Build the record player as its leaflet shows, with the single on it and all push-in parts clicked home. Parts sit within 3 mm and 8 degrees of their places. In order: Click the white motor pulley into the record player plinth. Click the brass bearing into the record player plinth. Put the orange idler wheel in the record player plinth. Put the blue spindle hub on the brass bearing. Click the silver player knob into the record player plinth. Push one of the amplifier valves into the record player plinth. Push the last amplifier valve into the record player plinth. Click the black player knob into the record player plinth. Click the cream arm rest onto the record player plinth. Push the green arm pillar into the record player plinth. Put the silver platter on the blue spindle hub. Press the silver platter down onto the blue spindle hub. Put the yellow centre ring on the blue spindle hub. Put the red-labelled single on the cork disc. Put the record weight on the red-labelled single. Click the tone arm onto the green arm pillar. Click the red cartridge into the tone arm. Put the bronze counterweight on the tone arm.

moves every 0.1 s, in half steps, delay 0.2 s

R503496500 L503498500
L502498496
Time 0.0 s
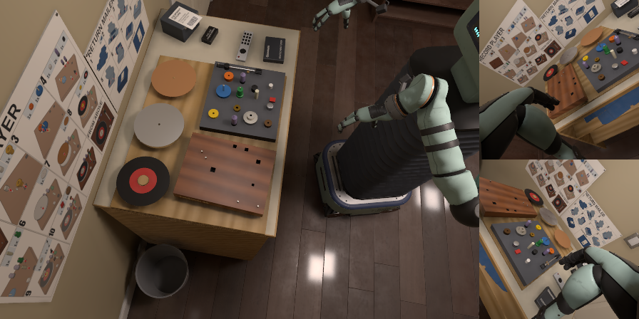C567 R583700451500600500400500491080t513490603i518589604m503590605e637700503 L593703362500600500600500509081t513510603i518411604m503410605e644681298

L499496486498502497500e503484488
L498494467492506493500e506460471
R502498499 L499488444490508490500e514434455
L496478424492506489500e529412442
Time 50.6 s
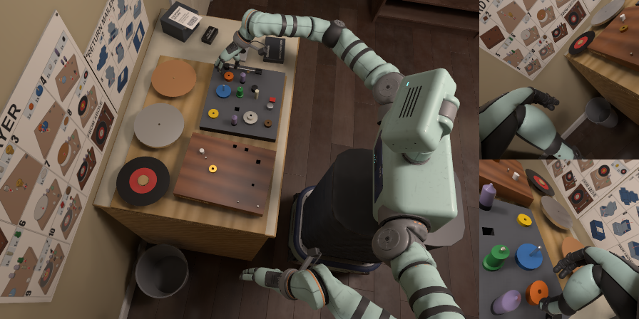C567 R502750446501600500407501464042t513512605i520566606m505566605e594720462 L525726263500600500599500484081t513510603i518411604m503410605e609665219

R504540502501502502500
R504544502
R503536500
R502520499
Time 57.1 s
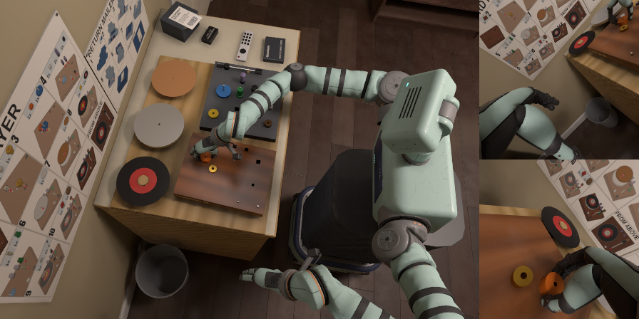C567 R483756360501600500401501490033t513516605i520562606m505562605e557721417 L525726263500600500599500484081t513510603i518411604m503410605e609665219

Rt500487500i500513500m500513500
hold
hold
hold
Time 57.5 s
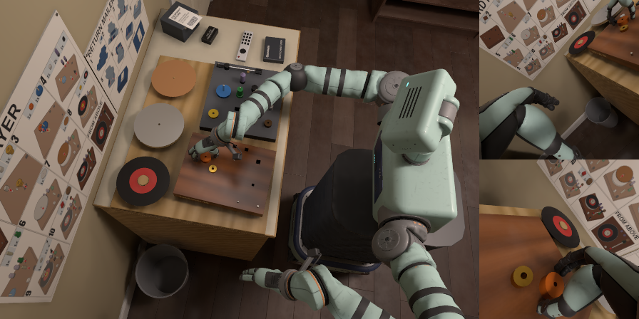C567 R483756360501600500401501490055t513505605i520574606m505574605e557721417 L525726263500600500599500484081t513510603i518411604m503410605e609665219

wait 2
R501494502
R502482503
R504468505
R505456511
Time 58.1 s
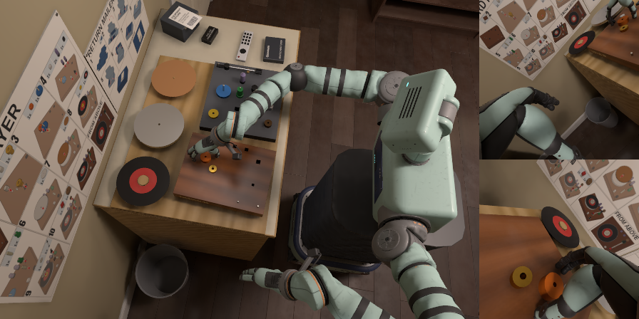C567 R483755360501600500401501490062t513502605i520577606m505577605e557721417 L525726263500600500599500484081t513510603i518411604m503410605e609665219

R508452524
R511462542
R514478557
R518490576
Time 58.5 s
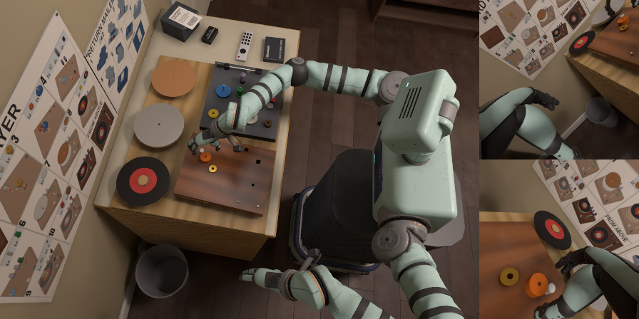C567 R484746364500600500401500490062t513502605i520577606m505577605e557717419 L525726262500600500599500484081t513510603i518411604m503410605e609665219

R522496591
R522498598
R522498601
R523496602
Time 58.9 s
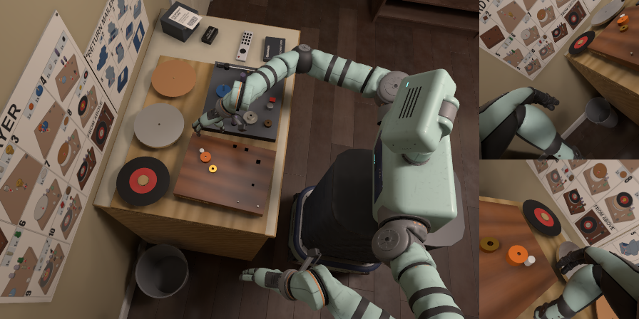C567 R488745381500600500401500490062t513502605i520577606m505577605e563717432 L525726263500600500599500484081t513510603i518411604m503410605e609665219

R523496602
R523498602
R523498599
R523498595
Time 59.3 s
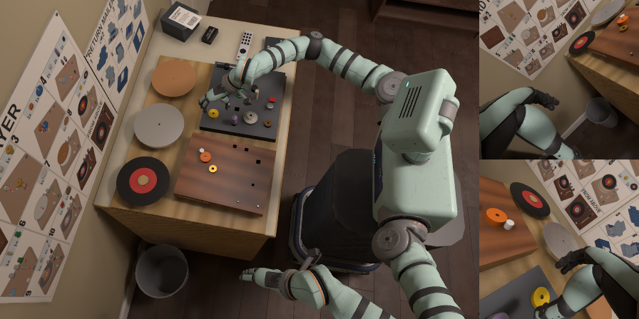C567 R492745404500600500401500489062t513502605i520577606m505577605e573717447 L525726263500600500599500484081t513510603i518411604m503410605e609665219

R519498587
R516502570
R512508551
R508520531
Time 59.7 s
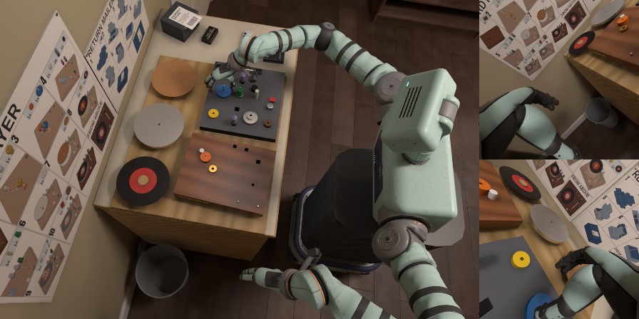C567 R496745424500600500401500489062t513502605i520577606m505577605e584717456 L525726263500600500599500484081t513510603i518411604m503410605e609665219

R505526516
R504518505
R503504500
hold
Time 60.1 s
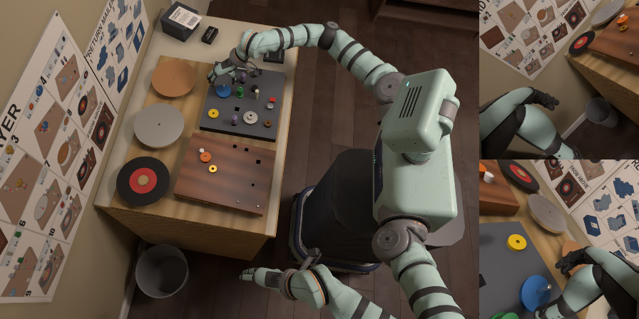C567 R497750430501600500401501490062t513502605i520577606m505577605e588718459 L525726263500600500599500484081t513510603i518411604m503410605e609665219

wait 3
R502498499
R502498496
hold
hold
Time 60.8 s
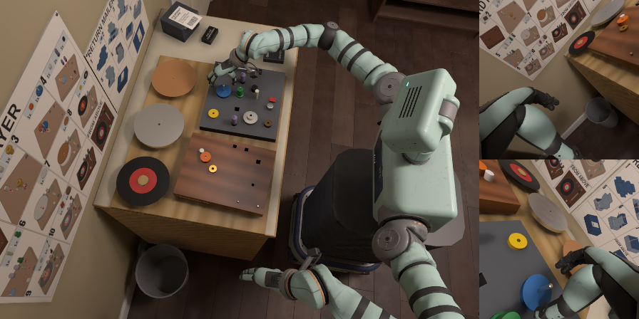C567 R497750430501600500401501490062t513502605i520577606m505577605e588719459 L525726263500600500599500484081t513510603i518411604m503410605e609665219

hold
R503518500
R503538500
R501542502500500503500
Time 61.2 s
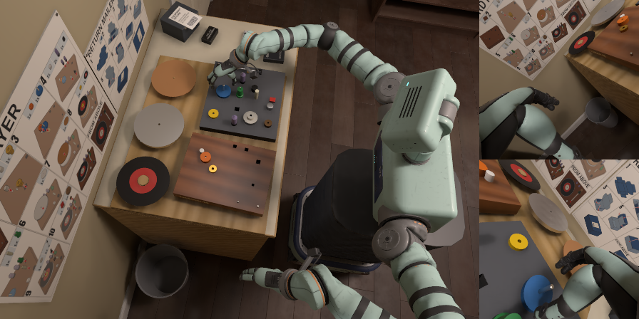C567 R497751430500600500401500490062t513502605i520577606m505577605e588719459 L525726263500600500599500484081t513510603i518411604m503410605e609665219

R502536503
R503520500
hold
hold
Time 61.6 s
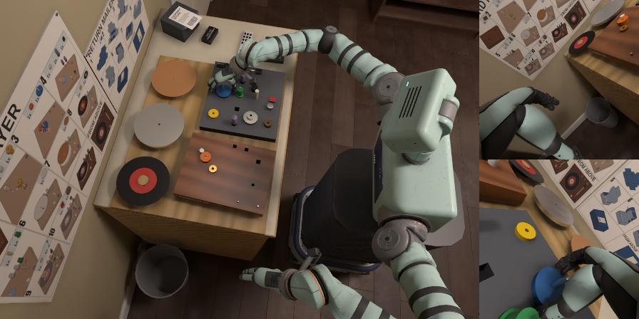C567 R497760430500600500401500490062t513502605i520577606m505577605e590723459 L525726263500600500599500484081t513510603i518411604m503410605e609665219

hold
Rt500504500i500496500m500495500
hold
Rt500504500i500496500m500495500
Rt500504500i500496500m500495500
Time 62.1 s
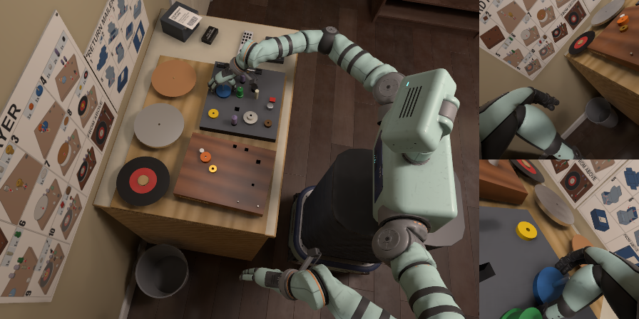C567 R497760430500600500401499490059t513503605i520575606m505574605e590724459 L525726263500600500599500484081t513510603i518411604m503410605e609665219

Rt500504500i500496500m500495500
Rt500499500i500496500m501500500
Ri500496500m500501500
Rt500504500i500499500m500498500
Rt500509500i499499500m500496499
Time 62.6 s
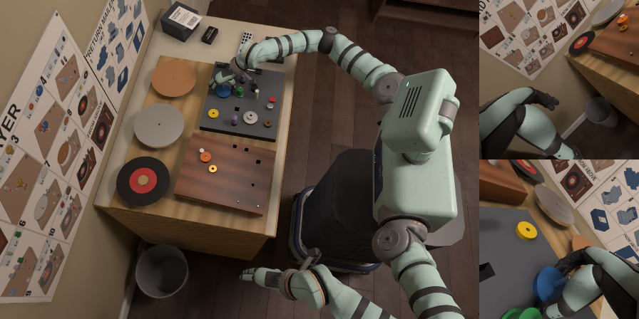C567 R497760430499600500401499490052t513505605i520570606m505570605e590724459 L525726263500600500599500484081t513510603i518411604m503410605e609665219

hold
R503490500i500497500
R503476500m500496500
R502464499
R502458499
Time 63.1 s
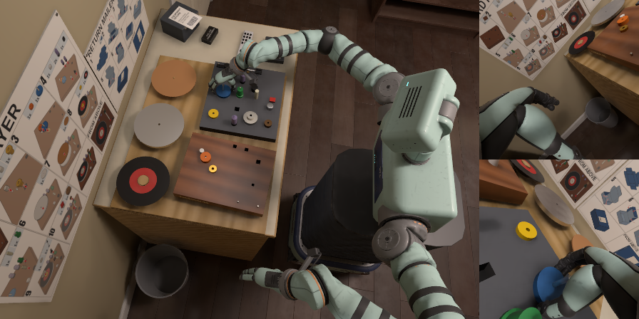C567 R497760430500600500401500490051t513506605i520570606m505570605e590724459 L525726263500600500599500484081t513510603i518411604m503410605e609665219

R503450500
R503436500
R502432493
R501436482
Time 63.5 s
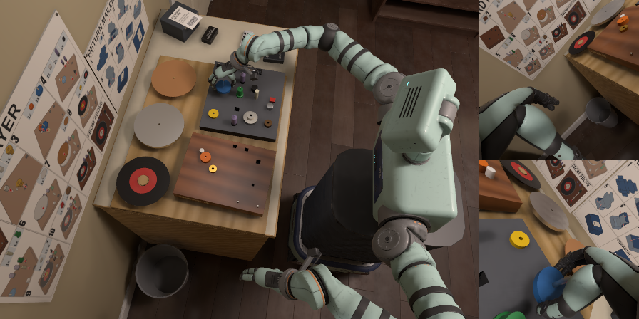C567 R497751430499600500401499490051t513506605i520570606m505570606e589720459 L525726263500600500599500484081t513510603i518411604m503410605e609665219

R498450467
R495470449
R494486430
R493494413
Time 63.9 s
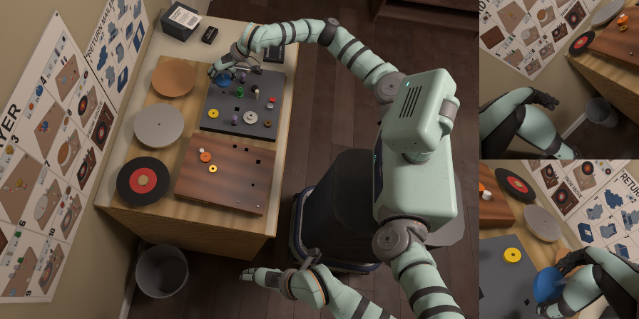C567 R497739426499600500401499490051t513506605i520570606m505570606e586714458 L525726263500600500599500484081t513510603i518411604m503410605e609665219

R492496402
R491496397
R490496395
R490496395
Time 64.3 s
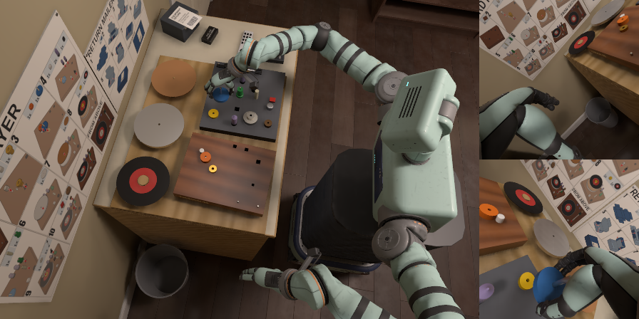C567 R495737408500600500401500490051t513506605i520570606m505570606e577713451 L525726263500600500599500484081t513510603i518411604m503410605e609665219

R492496394499500498500t501507500i499497500m500496499
R493496396
R491498397
R491498397
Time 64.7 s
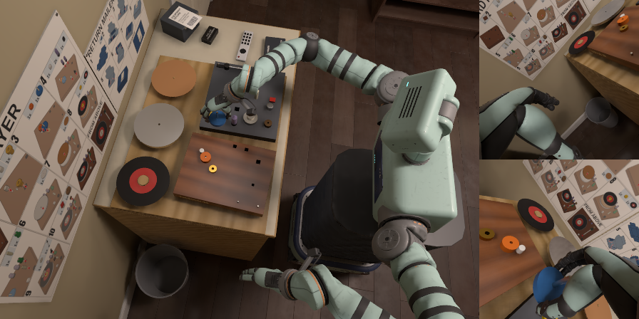C567 R493737385500600500401500490051t513506605i520570606m505570606e566712439 L525726263500600500599500484081t513510603i518411604m503410605e609665219

R493496406
R495498419
R495510436
R497526452
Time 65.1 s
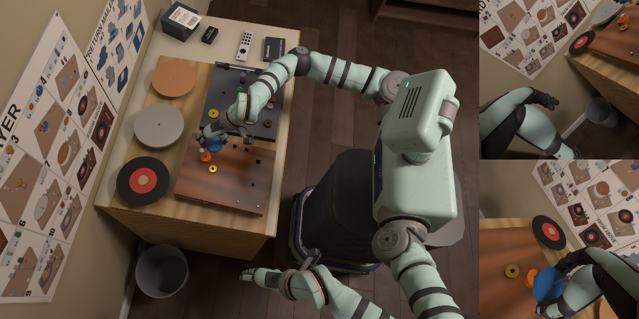C567 R490737362501600500401501490051t513506605i520570606m505570605e558710422 L525726263500600500599500484081t513510603i518411604m503410605e609665219

R500536470
R501540487
R503530498
hold
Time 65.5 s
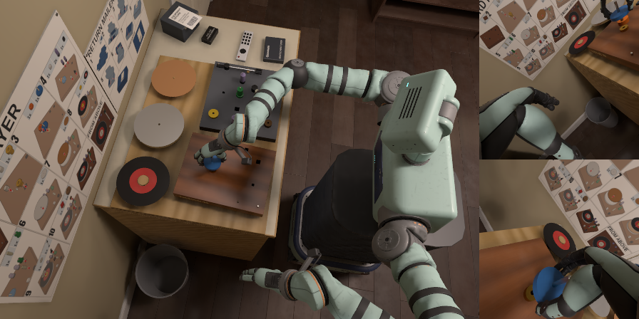C567 R489743350501600500401501490051t513506605i520570606m505570605e555712413 L525726262500600500599500484081t513510603i518411604m503410605e609665219

hold
hold
hold
hold
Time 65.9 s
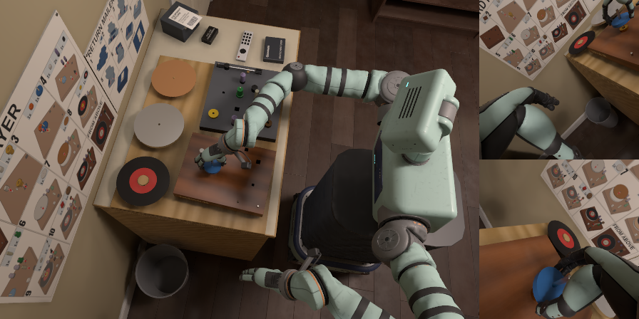C567 R489747350501600500401500490051t513506605i520570606m505570605e555715413 L525726263500600500599500484081t513510603i518411604m503410605e609665219

hold
R502496503
R504496505
hold
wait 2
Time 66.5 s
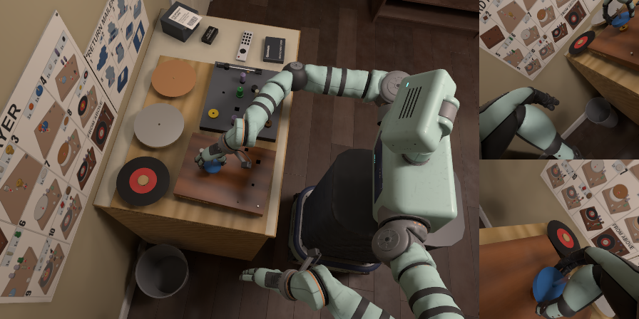C567 R489747350501600500401500490051t513506605i520570606m505570605e555715413 L525726263500600500599500484081t513510603i518411604m503410605e609665219

R501500502
R500504500
R503506500
R503506500
hold
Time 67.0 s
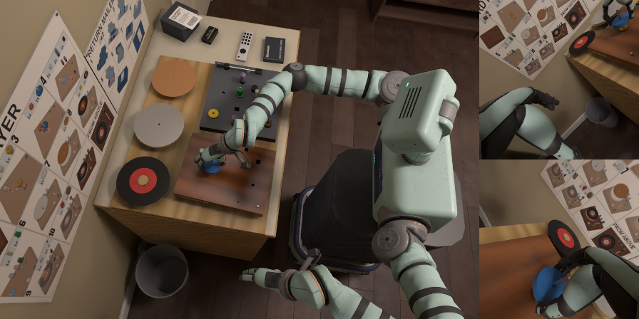C567 R489748350501600500401501490051t513506605i520570606m505570605e555715413 L525726263500600500599500484081t513510603i518411604m503410605e609665219

hold
R502498503t499507500i500497500
hold
hold
